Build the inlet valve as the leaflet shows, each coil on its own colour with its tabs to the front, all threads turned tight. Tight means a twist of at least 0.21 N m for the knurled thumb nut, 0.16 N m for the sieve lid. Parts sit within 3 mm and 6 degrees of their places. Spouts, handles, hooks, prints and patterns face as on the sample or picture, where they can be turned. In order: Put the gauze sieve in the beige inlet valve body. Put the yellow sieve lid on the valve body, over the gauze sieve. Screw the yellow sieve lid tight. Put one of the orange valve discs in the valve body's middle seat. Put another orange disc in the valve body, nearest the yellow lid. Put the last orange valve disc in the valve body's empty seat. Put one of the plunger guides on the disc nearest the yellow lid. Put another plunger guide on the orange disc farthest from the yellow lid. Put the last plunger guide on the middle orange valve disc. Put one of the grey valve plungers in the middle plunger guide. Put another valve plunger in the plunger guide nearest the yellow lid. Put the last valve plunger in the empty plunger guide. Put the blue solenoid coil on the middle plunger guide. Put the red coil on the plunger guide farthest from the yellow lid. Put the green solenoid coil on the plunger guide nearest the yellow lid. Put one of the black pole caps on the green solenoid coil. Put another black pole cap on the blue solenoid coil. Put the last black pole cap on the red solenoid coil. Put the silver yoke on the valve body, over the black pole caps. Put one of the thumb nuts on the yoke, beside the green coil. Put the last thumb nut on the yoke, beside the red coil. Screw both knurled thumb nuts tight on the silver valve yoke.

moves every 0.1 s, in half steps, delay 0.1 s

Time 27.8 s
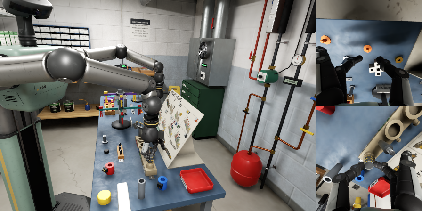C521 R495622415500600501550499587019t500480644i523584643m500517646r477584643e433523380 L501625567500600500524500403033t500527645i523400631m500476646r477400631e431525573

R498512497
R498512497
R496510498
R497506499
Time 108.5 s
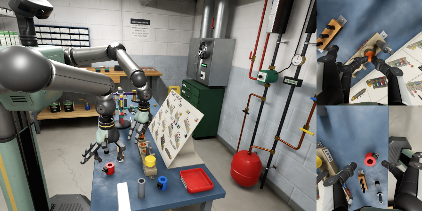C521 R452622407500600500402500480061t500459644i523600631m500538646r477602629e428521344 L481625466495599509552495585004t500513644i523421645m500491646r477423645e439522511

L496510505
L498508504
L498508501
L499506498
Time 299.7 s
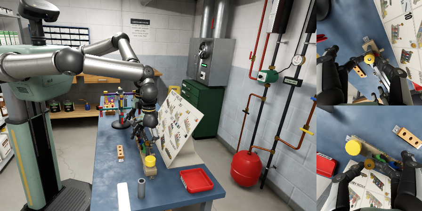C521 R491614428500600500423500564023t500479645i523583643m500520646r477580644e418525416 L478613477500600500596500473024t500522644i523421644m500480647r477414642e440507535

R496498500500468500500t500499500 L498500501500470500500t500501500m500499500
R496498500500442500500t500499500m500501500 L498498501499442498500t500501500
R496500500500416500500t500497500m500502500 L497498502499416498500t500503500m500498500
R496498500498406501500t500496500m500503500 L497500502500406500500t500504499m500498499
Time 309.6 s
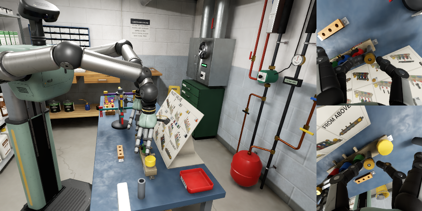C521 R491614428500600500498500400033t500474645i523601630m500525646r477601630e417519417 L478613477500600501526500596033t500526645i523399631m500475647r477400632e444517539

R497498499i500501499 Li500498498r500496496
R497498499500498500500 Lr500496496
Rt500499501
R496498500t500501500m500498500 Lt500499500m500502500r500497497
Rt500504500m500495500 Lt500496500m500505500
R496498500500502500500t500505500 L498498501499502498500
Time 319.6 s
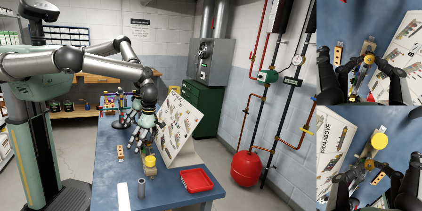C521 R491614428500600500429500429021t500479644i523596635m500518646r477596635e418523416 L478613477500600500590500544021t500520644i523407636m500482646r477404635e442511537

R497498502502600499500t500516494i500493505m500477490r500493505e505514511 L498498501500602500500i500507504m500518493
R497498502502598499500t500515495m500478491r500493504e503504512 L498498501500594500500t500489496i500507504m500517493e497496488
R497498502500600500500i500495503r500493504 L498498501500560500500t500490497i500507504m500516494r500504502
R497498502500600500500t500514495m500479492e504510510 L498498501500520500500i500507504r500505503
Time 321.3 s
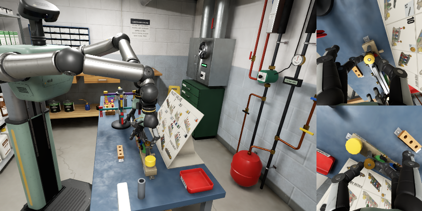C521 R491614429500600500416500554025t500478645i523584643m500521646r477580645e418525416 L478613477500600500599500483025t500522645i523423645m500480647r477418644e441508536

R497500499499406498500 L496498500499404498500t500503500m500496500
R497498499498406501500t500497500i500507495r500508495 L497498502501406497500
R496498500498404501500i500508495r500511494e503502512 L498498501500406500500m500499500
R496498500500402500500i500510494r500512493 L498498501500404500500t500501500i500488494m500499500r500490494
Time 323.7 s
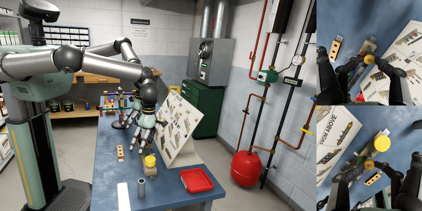C521 R491614428500600500437500423020t500480644i523596634m500518645r477596634e418524415 L478614477500600500585500552021t500521644i523404634m500482646r477403634e442512537

R494498501500600500500t500517494i500493505m500476490r500493505e506520513 L497496502498602501500i500507505m500521492r500507505e489474483
R495498503502598499500t500516494i500493504m500477490r500493504e504508510 L497498502498600501500t500487496m500520492r500506504e493484485
R494498501502600499500t500515495i500494504m500478491r500493504e504508510 L498498501500594500500t500488496i500505503
R496498500502600499500t500514495i500493504m500479492r500493504e505508511 L498498501500558500500i500505503m500519493r500505503e497500492
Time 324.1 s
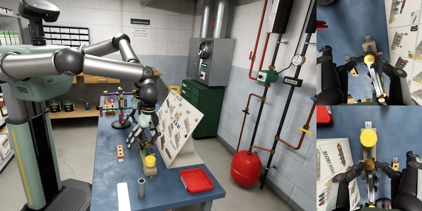C521 R491614428500600500402500478020t500480644i523589640m500518645r477589639e418525416 L478614477500600500599500487021t500521644i523410639m500482646r477410639e440508536

R497498502500600500500i500493504m500480492r500493504e503506512 L498496501500520500500t500489496i500506503m500518493r500505503
R497498502500600500500t500513495i500495503m500481493r500493504e503504512 L498498501i500506503m500517493r500505503
R497498502502594499500t500512495i500496502r500494503 Lt500490497i500505503m500516494r500504502
R497498502499556498500t500512496m500482494 Li500505502
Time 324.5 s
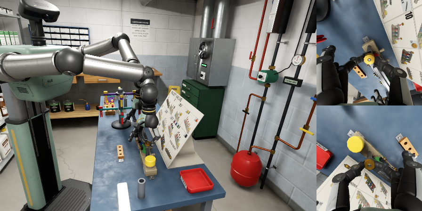C521 R491614428500600500419500558021t500480644i523582644m500519646r477580644e418526416 L478614477500600500596500470021t500521644i523417643m500482646r477416643e440508535

Rr500497501 Lt500491497i500504502r500502501
R497498502500502500500t500511496i500499500m500483494 Lm500515494r500503501
Ri500498500 Li500502501m500515495
Rt500510496m500485494
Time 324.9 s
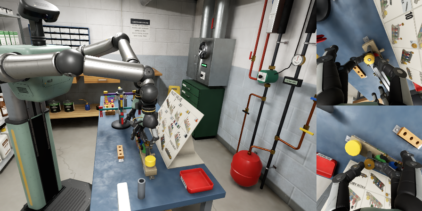C521 R491614428500600500424500565021t500480644i523580644m500519646r477577645e419526416 L478614477500600500596500471021t500521644i523421645m500482646r477419644e440508535

Rt500508497m500488496 Lt500493498m500511496r500501501
Rt500503499i500501500m500496499 L498498501500498500500t500498500i500499500m500504499r500499500
R497498502500494500500t500499500m500501500 L498498501500494500500t500501500m500500499
R497498502500482500500 L497498502499484498500m500499500
R496498500499468498500t500499500e499492503 L497498502499470498500t500501500
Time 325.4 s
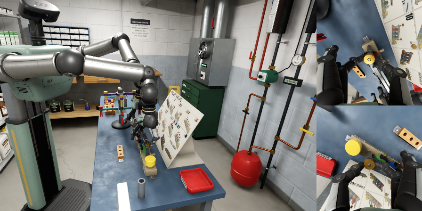C521 R491614428500600500420500560024t500479645i523580644m500521646r477577645e419526416 L478613477500600500597500476024t500522645i523420645m500480646r477419644e440508536

R496498500499442498500t500499500m500501500 L498498501500442500500t500501500m500499500
R496498500500416500500t500497500m500502500 L497498499500416500500t500503500m500497500
R496500500498404501500t500497500m500503500 L497500499500406500500m500497500
R496498500498404501500i500503499m500502500r500503499 L498500501500404500500t500503500
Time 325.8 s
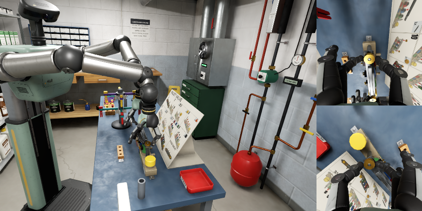C521 R491614428500600500401500517028t500477645i523579644m500522646r477577645e418523416 L478613477500600500597500523028t500524645i523420645m500478647r477419644e442511537

R496498500500404500500t500498500i500513493r500513493e503500508 L497498502502404499500i500497498r500497498
R497498499500404500500i500515491r500514492 L497498502502404499500t500501500i500489494m500499500r500489493
R496500500500404500500t500499500i500516489m500501500r500516490e503508508 L497498499499404498500i500487492m500499500r500484490e503512498
R496498500498402501500r500512492e503510508 L498498501499408498500i500487492e500502496
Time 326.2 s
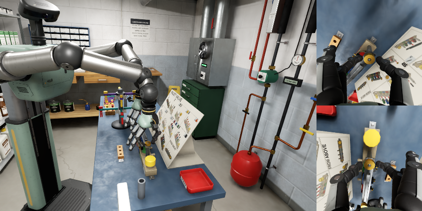C521 R491614429500600500421500439032t500474645i523594636m500524646r477591638e417520416 L478614477500600500549500587032t500526645i523412640m500476647r477410639e444517539

R496498500498404501500i500508493r500509493e503508508 L497498502500444500500i500490493r500489492
R497498502500406500500i500505496r500507494e504510507 L497498502500482500500i500491492r500494494
R496498500500406500500r500505496 L498498501r500495496
R496498500498410501500 Lr500497497
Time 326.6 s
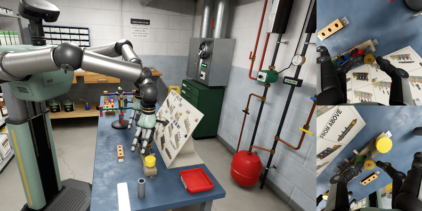C521 R491614428500600500481500402033t500474645i523602630m500525646r477601630e417520416 L478613477500600500526500597032t500526645i523403634m500476647r477401632e444517539

R496498500498442501500 Li500498498r500496496
hold
hold
Rt500498500
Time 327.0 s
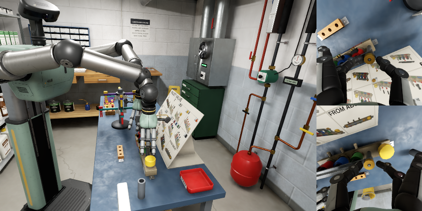C521 R491614428500600500506500400032t500475645i523602630m500525646r477603629e417518417 L478613477500600500526500597032t500526645i523404635m500476647r477401632e444517539

Rt500501500m500499500 Lt500498500i500493494m500502500r500497497
Rt500504500m500495500 Lt500495500m500505500
R496498500500502500500 L497498502500502500500m500505500
R497498499501506497500t500504500m500495500 L497498502500506500500t500499500m500502500
R497498499501516497500m500495499 L498498501500516500500t500493498i500499499m500511496r500497498
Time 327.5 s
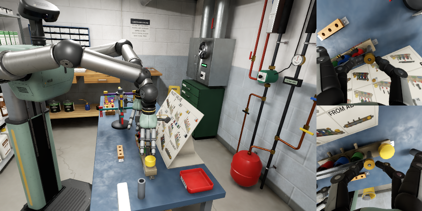C521 R491614429500600500506500400026t500477645i523602630m500521646r477602629e417518417 L478613477500600500527500596026t500523645i523400632m500479647r477402633e444517539

R497498499500550500500t500511497i500498502m500483494r500496504 L497500499500550500500t500487495i500503502m500520492r500501500
R497498502500584500500t500519492i500495505m500473487r500494505 L497500499500584500500t500484494i500506505m500524490r500504503
R497498502500598500500i500492506m500475488r500494505 L497498502500600500500i500507505m500521491r500506505
R496498500502600499500t500516494i500493506m500477490r500494505 L497498502500602500500i500505504r500506505e489474483
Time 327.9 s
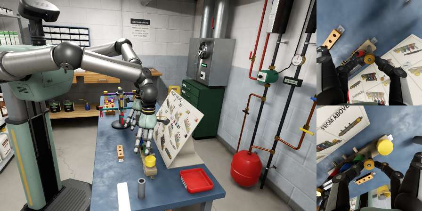C521 R491614428500600500461500408020t500480644i523599632m500518646r477599633e418522416 L478614477500600500567500575021t500521644i523405636m500482646r477403634e443514538

R496498500502600499500t500513495i500494505m500480492r500494505 L498498501501602502500t500486495r500507505
R496496500502600499500t500512496i500493504m500481493r500493505 L498498501500602500500i500501501m500520492
R496498500500600500500t500512496m500482493e505514511 L497498502498604501500t500487495e495490492
R496498500500600500500t500511496m500483494 L497498502500596500500r500504502
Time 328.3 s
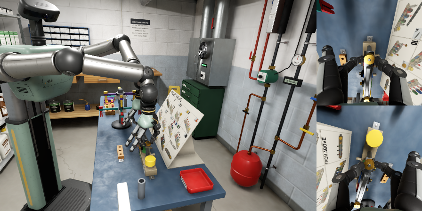C521 R491614428500600500413500451020t500480644i523592638m500518646r477593637e418526415 L478614477500600500599500516021t500520644i523410640m500482646r477410639e441509536

R497498502500600500500t500510497m500484495r500496503e503508508 L498498501500558500500t500487496i500501500m500519493r500505503
R496498500502602499500m500485495r500495503e501502506 L498498501500522500500r500505503
R496498500502598499500t500509497m500486495r500496502e501502506 Lt500488496i500501501r500505502
R496498500500594500500t500509497m500487495r500499500e503502512 Li500505502m500518493r500503501
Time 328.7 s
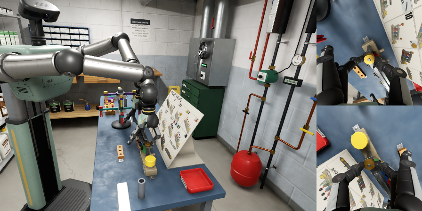C521 R491614428500600500406500535021t500480645i523584643m500518646r477586642e418526415 L478614477500600500595500470021t500520644i523412640m500482646r477416642e440507535

R496498500500558500500t500508497m500489496r500499501 Lt500489496i500505503m500517493r500502501
Rt500507498m500490497r500496502 Lt500490496i500503502m500516494r500504502
Rr500497502 Lt500490497i500504502
Rr500501499 Li500502501m500515495r500503501
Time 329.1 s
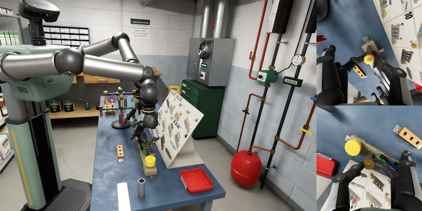C521 R491614428500600500424500564021t500480645i523584643m500519646r477585642e418525416 L478614477500600500595500470021t500520644i523416643m500482646r477419644e440507535

Rt500505498i500504497m500492497r500501499 Lt500493498i500500499m500512496
Rt500502499i500501499m500497499 L497498502500498500500t500497499i500497499m500504499r500499500
R496498500499496498500t500499500i500501500m500501500r500499501 L497498502500494500500t500501500m500499500r500498499
R496498500499484498500 L498498501500484500500
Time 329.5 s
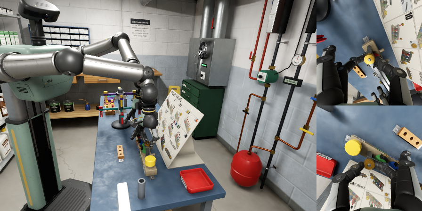C521 R491614428500600500422500563023t500479645i523581645m500520646r477584643e418525415 L478613477500600500596500472023t500521645i523415642m500481646r477421645e440507535

R496498500500470500500t500499500m500501500 L497498499500468500500t500501500m500499500
R497498502500444500500t500499500m500501500 L497498499500442500500i500500499
R497498502498420501500t500497500i500504498m500503500r500503498 L498500501500418500500t500503500i500499499m500497500
R496498500498410501500t500496500m500504500 L497500502501406497500t500503500i500497498
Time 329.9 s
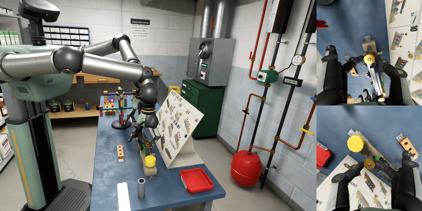C521 R491614428500600500407500536026t500478645i523584643m500521647r477583643e418524415 L478613477500600500600500505025t500522645i523416643m500479647r477420644e441509536

R497498502500408500500m500503500 L497498502501402497500t500504500i500497498
R496500500500410500500i500505497r500506496e502496511 L497498499500404500500t500502500i500493496m500498500r500496498
R496498500500410500500i500506496r500510493e504506510 L497498499500404500500i500489492r500488493
R496498500500408500500i500511492r500512491e504512507 L498498501500404500500r500486492e506520501
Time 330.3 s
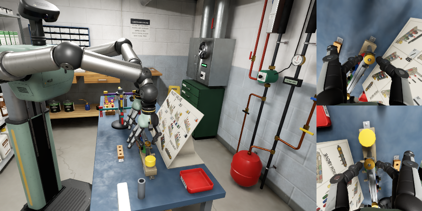C521 R491614428500600500405500468032t500474645i523588641m500524647r477588640e417520416 L478614477500600500571500570032t500526645i523415643m500477647r477418643e443515539

R497498499498408501500i500507495r500510492e504512507 L498498501500410500500i500485489r500487491e500506493
R496498500497410499500i500506496r500508494 L498498501502446499500i500487490r500489492
R497498502500414500500i500506495r500505496e503506508 L496498500501480497500r500491493
R496498500500446500500 Li500493494
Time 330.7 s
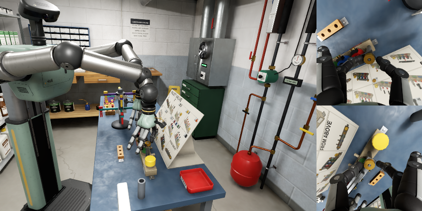C521 R491614429500600500454500411033t500474645i523597634m500525647r477601630e417520416 L478614477500600500526500597032t500526645i523401633m500476647r477401632e444517539

Rr500501499 L498498501
Ri500504496
Lr500499499
Rt500502500m500498500 Lt500499500m500502500
R496498500500502500500t500505500m500495500 Lt500495500m500505500
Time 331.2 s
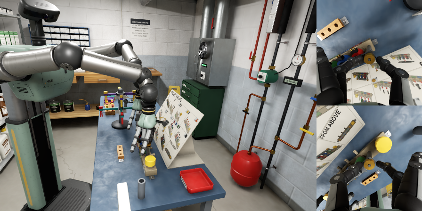C521 R491614428500600500462500408033t500474645i523599632m500524647r477602630e417520416 L478614477501600500526500597032t500526645i523398629m500476647r477398630e444517539

R496498500500506500500t500509500m500491500 L498498501498502501500
R496498500500508500500t500501500m500498500 L498498501498506501500t500495500m500504500
R496498500500508500500t500509497i500503498m500487495r500498502 L497500502500516500500t500494498i500501501m500510497r500501501
R496498500500506500500t500520491i500500499m500469485r500494505 L497500502500550500500t500488495i500504503m500520492r500506505
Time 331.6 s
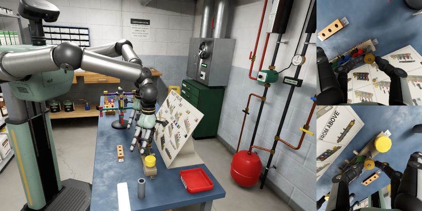C521 R491614428500600500459500409024t500479645i523598633m500520647r477602629e417520416 L478613477500600499528501596025t500522645i523398629m500480647r477398629e444517540

R497498499500512500500t500531484i500497502m500456472 L497498499501584502500t500485494i500507506m500525489e492482484
R497498502500544500500t500531483i500494505m500456471r500494505 L498498501500600500500t500487495i500507505m500522491r500506505
R497496502502576499500t500532483i500494505m500456471r500494505 L498498501500602500500i500506505r500506505
R496496500502590499500i500493505r500493505 L498498501500602500500i500506505m500520492r500507505e488474481
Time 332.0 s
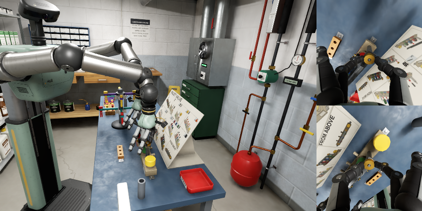C521 R491615428500600500438500422019t500481644i523596635m500517646r477596635e418523416 L478614477500600500580500560021t500520644i523404635m500482646r477404634e442512538

R496498500500588500500i500493505r500493505 L498498501500604500500t500488496i500507504m500519493r500507505
R496498500500554500500i500494504 L497498502500602500500i500505504r500507504e494490487
R496498500500520500500i500494503r500495503 L498498501500594500500t500489496i500505503m500518493r500507504e500504493
Ri500497502r500497502 L498498501500560500500i500506504r500507504
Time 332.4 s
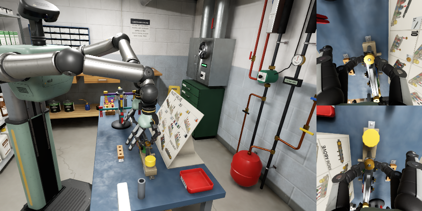C521 R491614428500600500408500460019t500481644i523589640m500517646r477590640e418525416 L478614477500600500600500496021t500521644i523411640m500482646r477411639e440508536

Ri500497502r500497502 Lt500489497i500504502m500517494r500507504
Ri500496502r500497501 Lt500490497i500503501
Ri500499501r500499500 Li500501500m500516494
R496496500499508498500 Lt500493498i500501501m500512496
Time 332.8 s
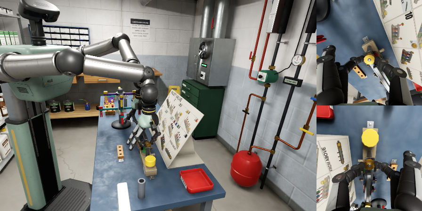C521 R491615428500600500408500461019t500481644i523583643m500517646r477585642e419526416 L478614477500600500596500470021t500520644i523416643m500482646r477419644e440508536

R496496500501540497500i500500499r500496502 L498498501500498500500t500497499i500500501m500504499r500499500
R496498500502568499500i500503498e503504508 L498498501500494500500t500501500i500499500m500499500r500498499
R496498500500550500500 L497498502500484500500
R496496500500518500500i500498501r500497501 L497498502500470500500t500501500i500498499
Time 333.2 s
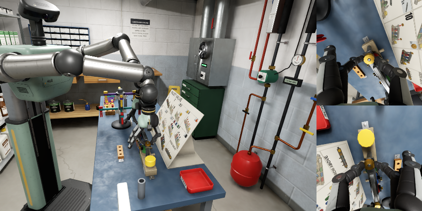C521 R491615428500600500400500492019t500481644i523585642m500517646r477582644e418525416 L478613477500600500597500474024t500521645i523415643m500480647r477418644e441508536

Ri500498501 L498500501500442500500t500501500i500498498m500500499
Rr500498501 L497498499499416498500t500503500m500497500
Ri500498501r500498501 L496498500499406498500t500504500m500497500
L496498500500404500500t500503500m500497500
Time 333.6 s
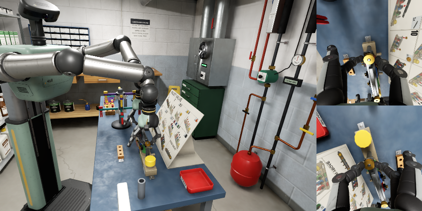C521 R491614428500600500400500495019t500481644i523584643m500517646r477579645e418525416 L478614477500600500597500523028t500523645i523418644m500478646r477418643e443513538

L497498499500404500500i500495497r500495497
L498498501502404499500i500488492r500488493e505522497
L497500502502404499500i500481486r500487492e500506493
L497498499500412500500i500483488r500489492
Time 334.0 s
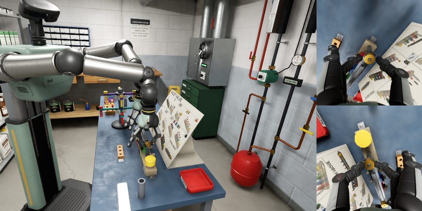C521 R491615428500600500400500495019t500481644i523583643m500517646r477578645e418526416 L478614477500600500557500582032t500526645i523415642m500476646r477410639e444517539

L497496499500446500500i500488491r500491492
L497498502500480500500i500494495r500493494
Lt500501500i500496496r500492493
Li500496496
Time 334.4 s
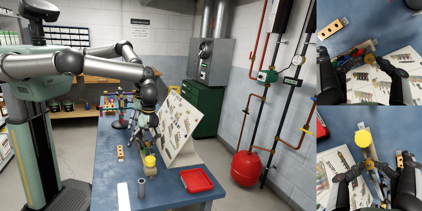C521 R491614428500600500400500495019t500481644i523583643m500517646r477578645e418526416 L478614477500600500526500597032t500526645i523402633m500476646r477402633e444518540

Lr500496496
Li500497498
Lr500497497
R496496500
hold
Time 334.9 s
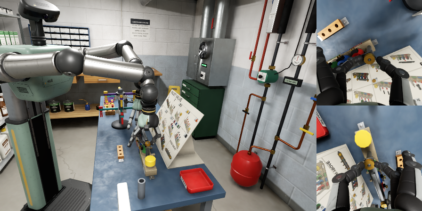C521 R491614428500600500400500495019t500481644i523583643m500517646r477578645e418526416 L478614477500600500527500596033t500526645i523397629m500476646r477400631e444518540

hold
R496496500499530498500e501502506 Lt500497500m500503500r500498498
R496496500499556498500 L498498501500502500500t500496500m500505500
R496496500502540499500 L498498501500506500500t500496500
R496496500502516499500 L497498502499516498500t500496500m500504500
